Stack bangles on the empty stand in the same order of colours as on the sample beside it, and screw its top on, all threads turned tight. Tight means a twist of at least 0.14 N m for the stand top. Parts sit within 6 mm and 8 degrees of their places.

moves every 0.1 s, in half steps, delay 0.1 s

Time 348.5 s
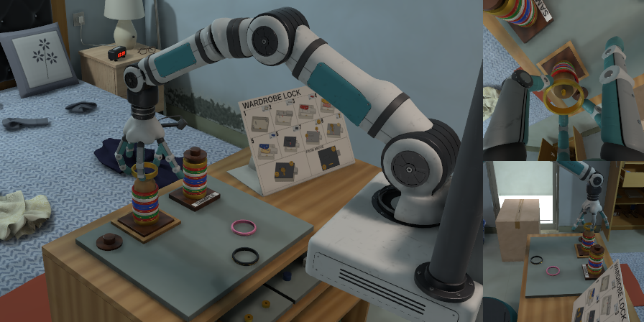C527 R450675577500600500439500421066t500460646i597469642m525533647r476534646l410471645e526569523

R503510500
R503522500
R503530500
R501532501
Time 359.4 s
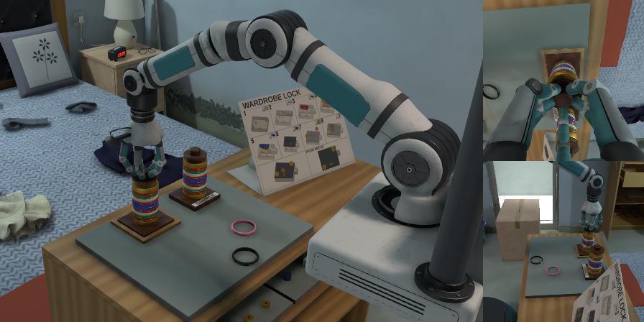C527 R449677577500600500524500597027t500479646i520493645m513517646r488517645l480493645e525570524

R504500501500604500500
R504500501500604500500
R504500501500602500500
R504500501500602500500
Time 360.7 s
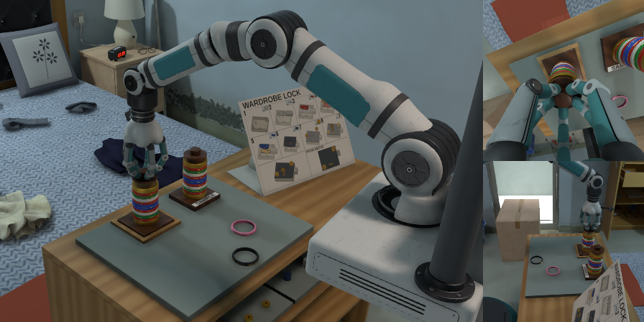C527 R449677577500600500591500459027t500479646i520493645m512517646r487517646l479493645e525570524

Ri501500500m500501500r500501500l499500500
Rm500501500r500501500
R503494500t500500499i501500499m500501499r500501499l499500499
R503496500500494500500t500499499m501501499r499501499
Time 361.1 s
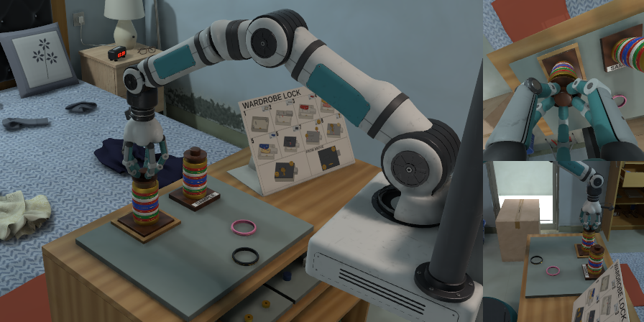C527 R449676577500600500591500459030t500477646i521493646m513519646r486519646l478493646e525570524

R503498500500456500500t500496500i503499500m502502500r498502500l497499500
R503498500500416500500m502502500r498502500
R503498500500400500500m502502500
R503498500500398500500t500498500i502499500m502502500r499502500
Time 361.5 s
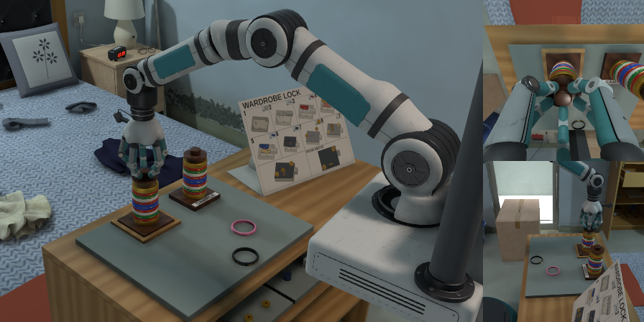C527 R450676577500600500600500501036t500474646i524492645m515520646r485521646l475492646e525570524

R503498500500396500500i502499501m501502501r499502501l499500501
R503498500499396501500t500499501m501502501l499500501
R503498500499396501500i502500501l499500501
R504498501500396500500l499500500
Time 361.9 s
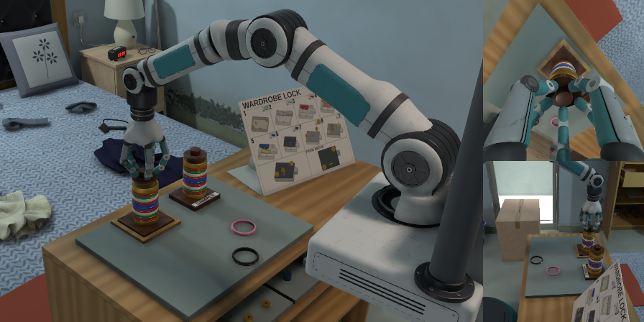C527 R450676577500600500570500572040t500472646i526491646m516523646r483523647l474491647e525570524

R503498500500396500500
R503498500500398500500
R503498500499398501500
R503498500499396501500
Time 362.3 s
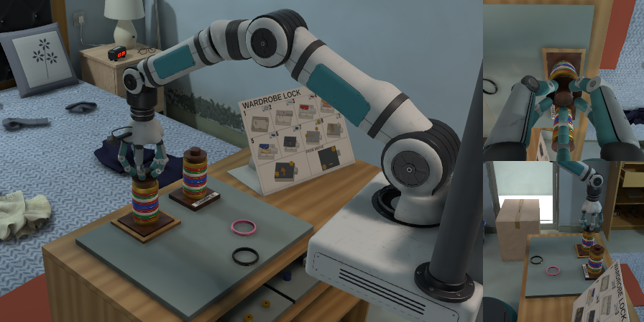C527 R450676577500600500498500600040t500472647i527492646m516523647r483523647l473491646e525570524

R503498500500396500500
R503498500500396500500
R503498500500396500500
R503498500500398500500
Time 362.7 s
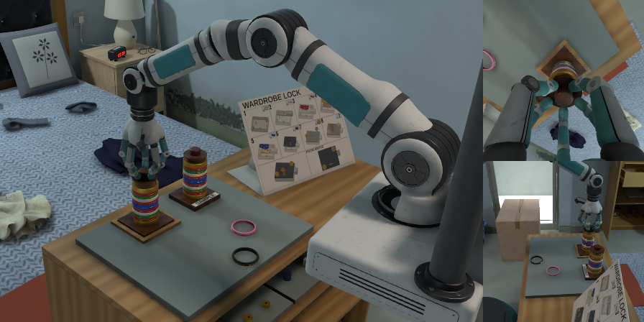C527 R450676577500600500427500568040t500472647i527492646m516523647r483523647l473491646e525570524

R503498500500398500500
R503498500500396500500
R503498500500396500500
R503496500499396501500
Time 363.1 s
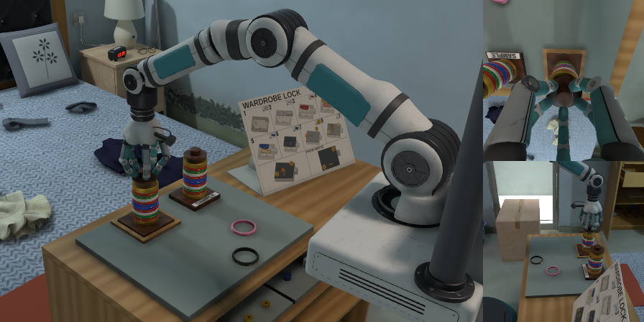C527 R450676577500600500400500496040t500472647i527492646m516523647r483523647l473491646e525570524

R503496500499396501500
R503498500500396500500
R503498500500398500500
R501498501500398500500
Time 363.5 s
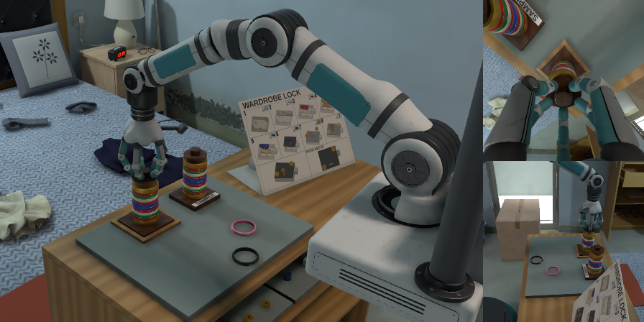C527 R450676577500600500433500426040t500472647i527492646m516523647r483523647l473491646e526570524

R501498501501396501500
R503498500501396501500
R504498498500396500500
R503498500500396500500
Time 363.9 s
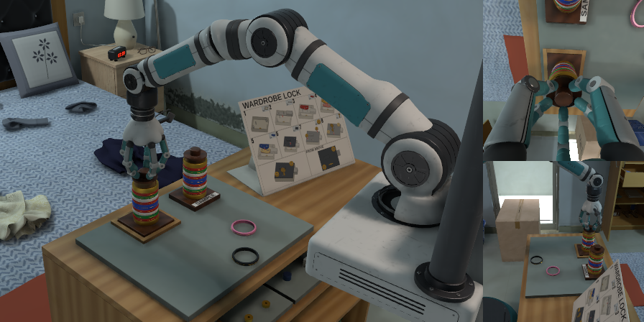C527 R449676577500600500506500400040t500472647i527492646m516523647r483523647l473491646e526569524

R503498500500398500500
R503498500500424500500
R503498500500466500500
hold
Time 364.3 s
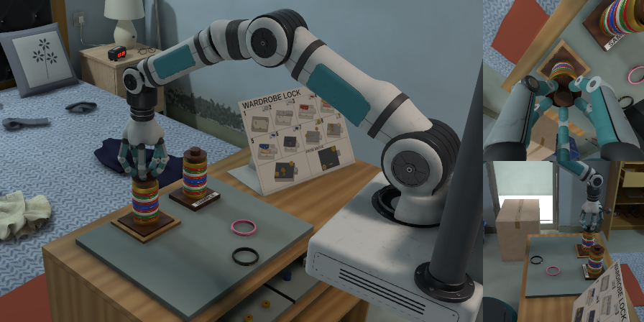C527 R449676577500600500564500423040t500472647i527492646m516523647r483523647l473491646e525570524

hold
Rt500503500i498500500m499498500r501498500l502500500
R503500500t500506500i495501500m497496500r503495500l505501500
Rt500509500i492502500m495493500r505493500l508503500
R503498500499508501500t500506500i490503500m494492500r503496500l510503500
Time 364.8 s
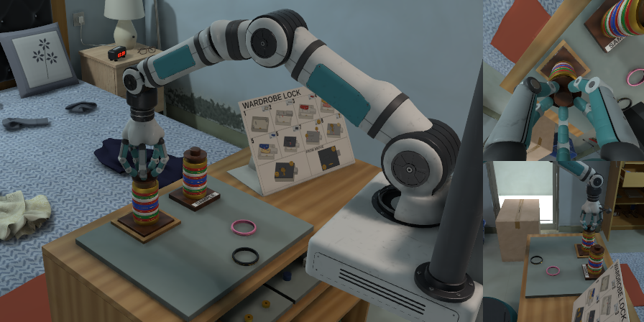C527 R449676577500600500565500424034t500476647i524492647m515521647r485520647l476492647e525570524

R503498500499544501500t500501500i495502500m497496500r504495500l505502500
R504498501500584500500t500504498i497501498m498497498r503496498l503501498
R503500500500600500500t500509496i492503495m494492495r506491495l509502495
R503500500500602500500t500513494i487505492m491488491r509487491l515504491
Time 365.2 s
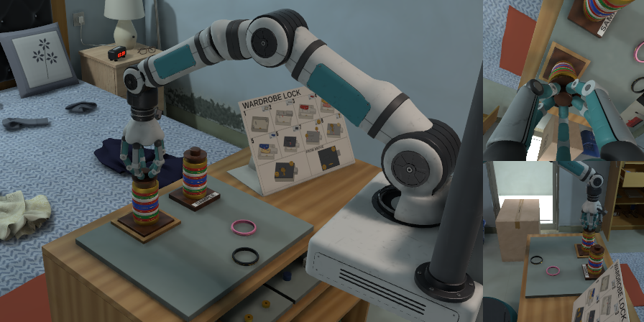C527 R450676577500600500527500404028t500478647i520493647m513518647r487518648l478493647e526570524

R503498500500604500500t500513493i485506491m490487491r510485490l516504491
R503498500500604500500r509486491
R503498500500604500500t500512494i486505492l515504492
R503498500500604500500
